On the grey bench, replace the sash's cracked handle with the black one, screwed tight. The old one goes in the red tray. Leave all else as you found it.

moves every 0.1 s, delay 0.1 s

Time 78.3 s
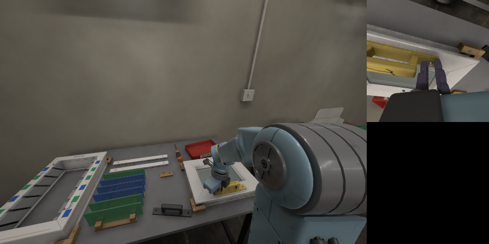C524 R539629345500600500413500452012e538528279

R499500498500534501500
R500500498500517501500
R500500499500504500500
hold
hold
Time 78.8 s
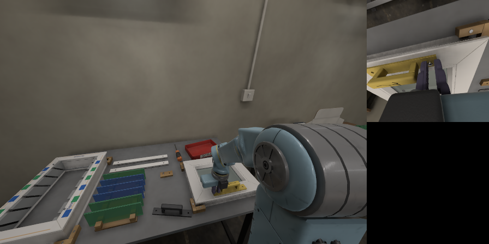C524 R539629344500600500402500481012e538528279

R499500500500492500488
R499500501500483500500
R499500501500469500500
R499500502500457500500
R498500501500452499500
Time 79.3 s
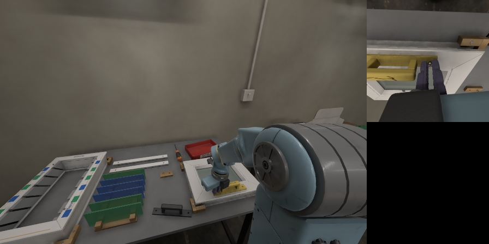C524 R539629344500600500419500441008e538528279

R498500501500451499500
R498500501500450500500
R498500501500450500500
R497500500500450499500
R497500500500450499500
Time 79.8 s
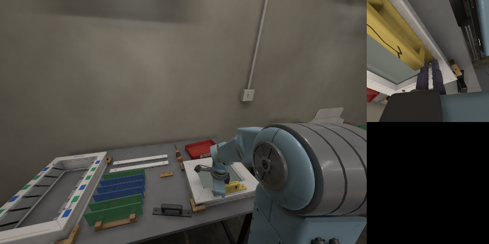C524 R538628345500600500499500400007e538528279

R497500499500450500500
R497500499500451500500
R498500499500452499500
R498500498500450499500
R498500498500450500500
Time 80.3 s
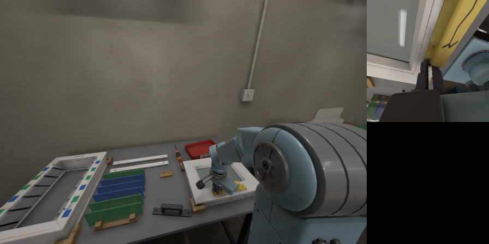C524 R538628345500600500574500433007e538528279

R498500498500452500500
R499500497500451499500
R499500497500451499500
R500500497500451499500
R500500497500451500500
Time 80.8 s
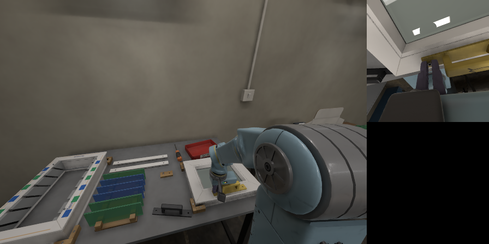C524 R537628344500600500598500519007e538528278

R500500497499451500500
R501500498500452499500
R501500498500451499500
R502500498500450499500
R502500499500451500500
